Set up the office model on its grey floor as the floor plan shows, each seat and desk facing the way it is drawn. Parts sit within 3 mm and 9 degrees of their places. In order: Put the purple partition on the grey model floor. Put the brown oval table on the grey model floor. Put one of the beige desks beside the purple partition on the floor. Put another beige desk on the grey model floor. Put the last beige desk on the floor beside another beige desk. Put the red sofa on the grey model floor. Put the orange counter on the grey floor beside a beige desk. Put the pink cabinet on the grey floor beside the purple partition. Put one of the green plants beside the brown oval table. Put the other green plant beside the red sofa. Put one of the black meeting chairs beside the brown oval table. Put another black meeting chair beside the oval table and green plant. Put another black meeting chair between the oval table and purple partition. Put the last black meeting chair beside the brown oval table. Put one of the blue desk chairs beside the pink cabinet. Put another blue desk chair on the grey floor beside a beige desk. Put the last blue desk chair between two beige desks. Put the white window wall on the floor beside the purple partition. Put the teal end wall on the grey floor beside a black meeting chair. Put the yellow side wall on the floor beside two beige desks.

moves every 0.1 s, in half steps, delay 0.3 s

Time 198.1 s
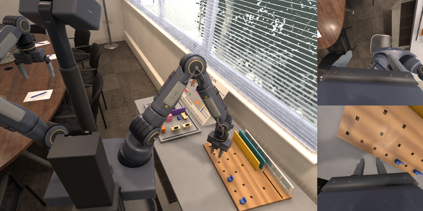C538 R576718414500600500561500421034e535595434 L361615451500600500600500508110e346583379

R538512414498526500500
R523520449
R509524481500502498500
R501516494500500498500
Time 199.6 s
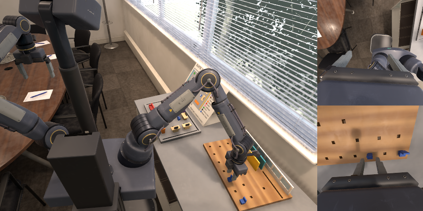C538 R587725391500600500523500403034e550609428 L361615450500600500600500508110e346583379

R498522500
hold
R498502500
hold
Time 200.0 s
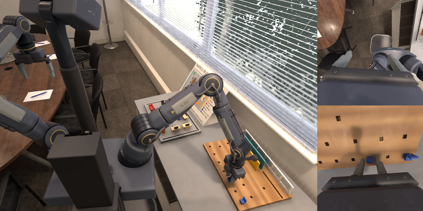C538 R587732391500600500523500403034e553614428 L361615450500600500600500508110e346583379

hold
R500498498500500500466
hold
R498498500
hold
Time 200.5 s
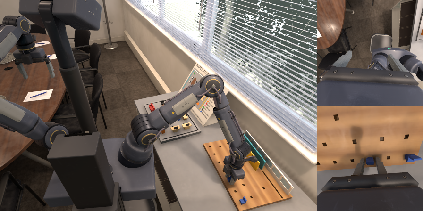C538 R587733391500600500523500403034e553614428 L361615450500600500600500508110e346583379

hold
hold
hold
hold
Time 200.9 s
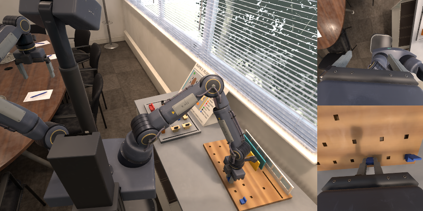C538 R587733391500600500523500403020e553614428 L361615450500600500600500508110e346583379

R500494500
R500480500
R498462502
R490436511
R478416527500498500500
R458424557500492500500
